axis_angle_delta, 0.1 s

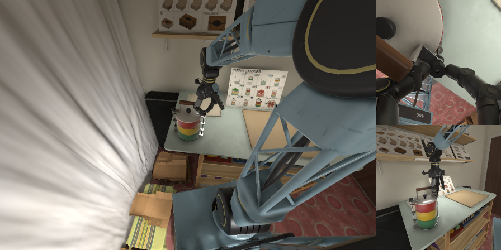R 529 -1 224, 0 0 -100, 34 -94 0, 20, tips 0 -24 176, 30 102 173, 0 19 178, -30 104 173. Base. Camera 17 189 697, 66 -12 -74, -18 -98 0

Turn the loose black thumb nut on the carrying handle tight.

position: 0.2 0.0 0.1; rotation: 0.00 -0.02 1.00 14.7; gripper: 2.1; thumb: 0.0 -0.1 0.0; index: 0.0 0.1 0.0; middle: 0.0 0.1 0.0; ring: 0.0 -0.1 0.1
base: 0.0 0.0 0.0
